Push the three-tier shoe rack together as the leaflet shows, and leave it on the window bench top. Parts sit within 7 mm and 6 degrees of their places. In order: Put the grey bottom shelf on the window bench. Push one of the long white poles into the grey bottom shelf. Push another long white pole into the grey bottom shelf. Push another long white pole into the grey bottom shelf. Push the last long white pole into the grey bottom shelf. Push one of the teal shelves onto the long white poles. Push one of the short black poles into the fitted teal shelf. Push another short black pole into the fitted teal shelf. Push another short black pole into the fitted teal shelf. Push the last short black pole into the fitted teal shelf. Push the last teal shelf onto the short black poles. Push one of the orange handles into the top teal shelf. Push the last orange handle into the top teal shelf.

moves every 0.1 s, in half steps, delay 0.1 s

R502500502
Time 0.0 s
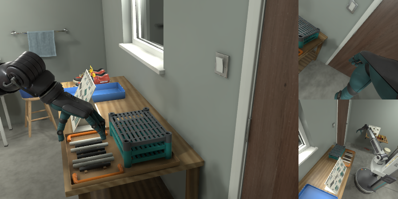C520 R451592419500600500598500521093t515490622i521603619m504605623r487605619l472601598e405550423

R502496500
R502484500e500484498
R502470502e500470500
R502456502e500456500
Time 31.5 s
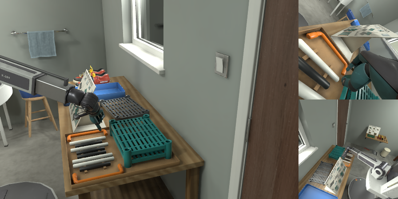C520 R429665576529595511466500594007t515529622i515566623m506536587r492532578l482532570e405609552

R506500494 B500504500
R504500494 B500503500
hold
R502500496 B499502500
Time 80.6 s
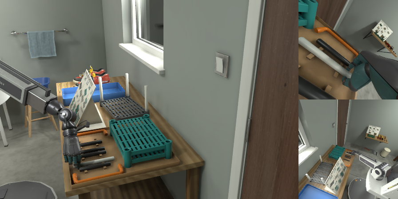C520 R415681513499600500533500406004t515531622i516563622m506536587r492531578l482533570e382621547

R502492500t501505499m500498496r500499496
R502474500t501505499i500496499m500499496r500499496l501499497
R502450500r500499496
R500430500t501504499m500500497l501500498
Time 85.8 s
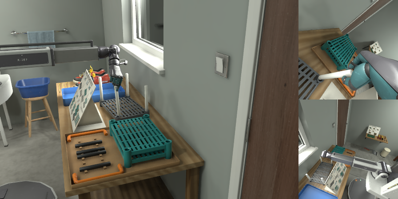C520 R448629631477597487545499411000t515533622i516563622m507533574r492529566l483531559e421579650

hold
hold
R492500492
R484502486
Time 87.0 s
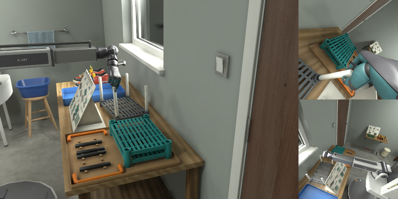C520 R446630629477597487545499411000t515533622i516563622m507533574r492529566l483531559e419580648

R502512498
R502516498
R502518498
R502512500
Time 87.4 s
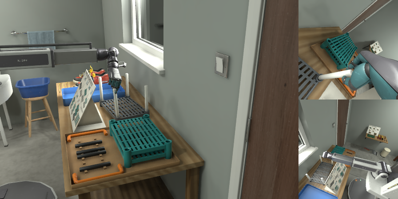C520 R446632629477596487545499411000t515533622i516563622m507533574r492529566l483531559e419582648

hold
R500500498
hold
hold
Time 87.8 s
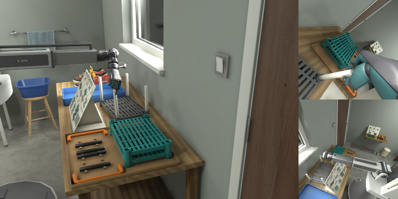C520 R446634629477597487545499411000t515533622i516563622m507533574r492529566l483531559e419583649

hold
R504504502
R506508504t501506498i500495499m500500499
R506510504t500502500i500498500r500500499l501500500
R504510502t500499500i500501500m500500501r501500500l499500500
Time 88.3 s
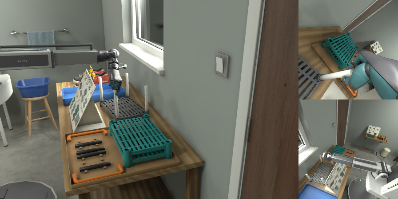C520 R447635630477597487545499411000t515532622i516563622m507533573r492529566l483531559e420584649

R502508500m500500501r499500500l500500501
R502506500t500499499i500501500r499500500l500500501
Rt500499500i500501500l501500500
Rt500497500i499503500
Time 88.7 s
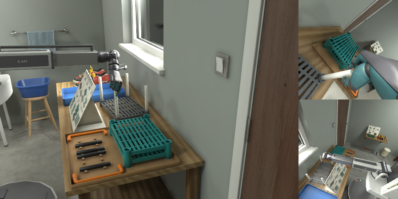C520 R447637630477597487545499411003t515531622i516564623m507533574r492529566l482531559e420586649

Rt500494500i499506500m500501503r500500503l501500503
Rr500500505l500500506
Ri500503500m500501503r500500506l500501508
Rt500499500m500501507r500500505l500501507
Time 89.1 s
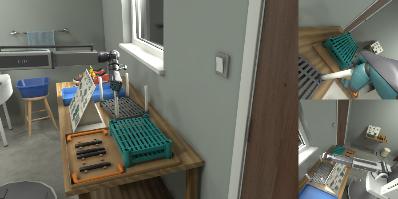C520 R447637630477597487545499411010t515526622i515569623m507533576r492529569l482531561e420586650

Rr500500504l500502504
R500492498m500502507r500501503l501501502
R500472498m500501503r500501502l501501502
R502456498m500501503r500501502
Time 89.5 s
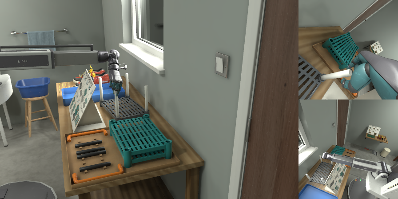C520 R447636630477597487545499411012t515525622i515570623m507535583r492530575l482532568e420585649

R502450498m500501502r500501502l500500502
R500456498
R500478498
Rl500500501
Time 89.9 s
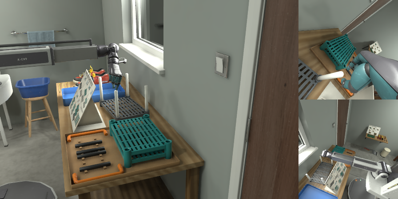C520 R447626630477597487545499411013t515525622i515570623m507536586r492531578l482532570e420577649

R502500498
hold
hold
Rt500496501i500506501m499502505
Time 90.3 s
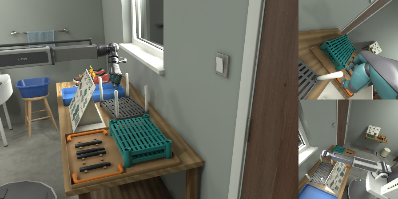C520 R447626630477597487545499411013t515525622i515570623m507536586r492531578l482532570e420576649

Rt500486502i503517500m498512519
Rt500476502i503523499m497532533
Rt501474500i506525497m500560531
Rt501477498i506519496m500552519
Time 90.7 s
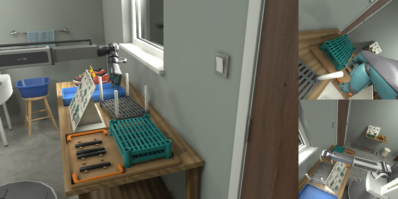C520 R447626630477597487545499411048t514508624i518588623m504555612r492531578l482532570e420576649

Ri505512497m503538505
Rm502517499
hold
Ri501500500m500502499
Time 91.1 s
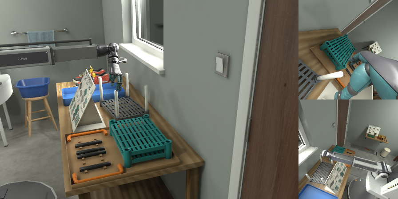C520 R447626630477597487545499411093t515491622i523603619m506603623r492531578l482532570e420576649

R504498488504502500500t500503500i501496501m500496500
R506492472510504500500t500507500i500493502m500492500
R511486444522510502500t500510500i500491503m500490500
R515480416532514504500t499511500i500493502m500489500
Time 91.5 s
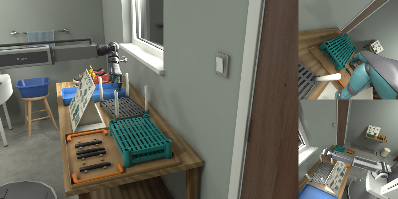C520 R448625628477597490544501410092t516493622i524600620m506600623r492531578l482532570e421575646

R521474392540518505500t500511500i500494502m500489500
R520472382544520505500t500512500i500493501m500489500
R522478378542522503500t500510500i500491501m500495500
R522492378536522502500t500507500m500495500
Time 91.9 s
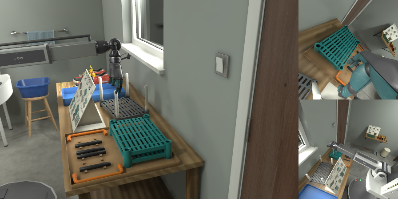C520 R452619605475593525530532410065t515508622i524590623m506586623r492531578l482532570e428566616

R524508382528520500500t500502500i500494500m500497500
R525524386522518498500t500498500i500496500
R525534386516520496500t500499500
R523538388514520496500t500501500
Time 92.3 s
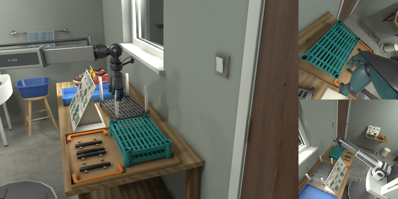C520 R457622580481586547517550415056t515511622i524582623m506582623r492531578l482532570e433565584

R523540390512520494500t500506499i500496500m500496499r500500499l501500500
R523542388510522492500t500501500i500499500m500499500r499500500l501500501
R521542390506526490500t500501500
R521542390502528488500i500502500m500502500
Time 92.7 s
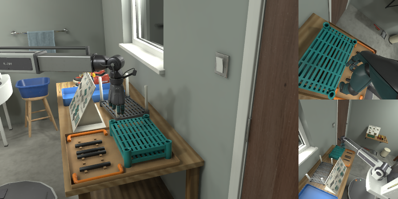C520 R462631556493582557506557418051t515514622i524580623m506580623r491531578l482532570e436573558

R519544392500530488500
R519544396500530488500r500500499
R519544394500530488500
R519544398500530488500
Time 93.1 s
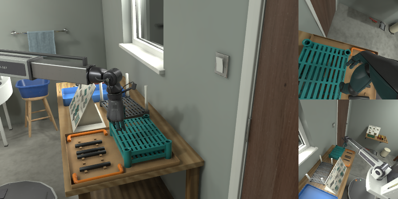C520 R467640533513581558493559419053t515514622i524581623m506582623r491531579l482532571e436581538

R517546412500526488500
R513548432500520492500
R509542458500512494500
R504532482
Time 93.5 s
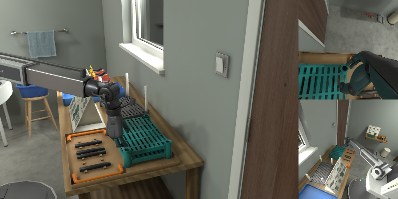C520 R471650515528579555484561422053t515514622i524582623m506582623r491531578l482532571e435590522

R502518498498502500500
hold
hold
hold
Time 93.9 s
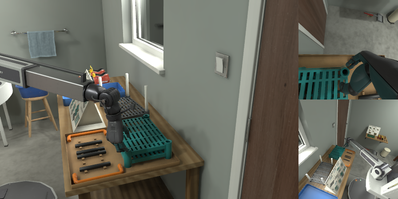C520 R471653514529579554483560422053t515514622i524582623m506582623r491531578l482532571e435594520

R500500500
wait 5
R502498504
hold
hold
R500502500
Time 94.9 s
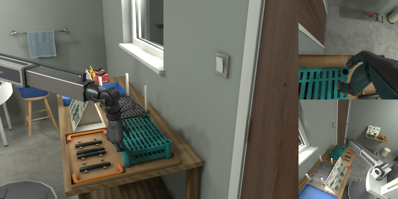C520 R471653514529579554483560422053t515514622i524582623m506582623r491531578l482532571e435594520

R500516502
R502532506502502500500
R502544506
R500550502
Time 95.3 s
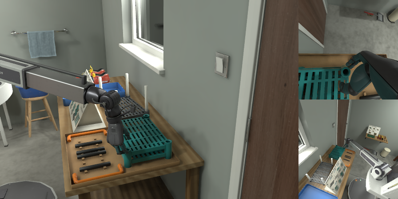C520 R471657515530578554483561422053t515514622i524582623m506582623r491531578l482532571e436597520

R500542500
R500534500t500501500i500499500m500499500
R502520500t500505500i500495500m500495500
R502512500
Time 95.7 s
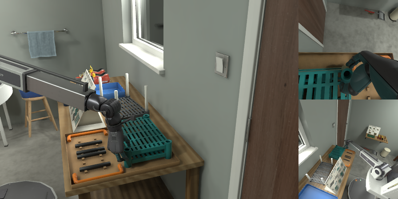C520 R471666515530578555482561423052t515514622i524581623m506581623r491531578l482532571e436605520

R500506502i500495500m500496500
R500504502t500497500i500495500m500501500
R500504502i500495500m500502500
Ri500495500
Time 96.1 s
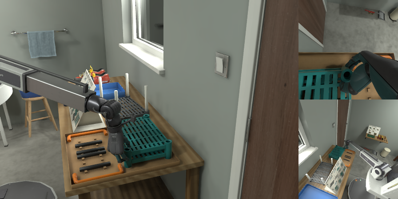C520 R471667515530578555482561423046t516516622i524576623m506578623r491531578l482532571e436607520

Rt500507499i500498500m500496500l501500499
Rt500510499r500499496l501500498
Rt500511498i499498499m500494499l501500497
Rm500495499r500499496l501500497
Ri499496499r500499496l501500497
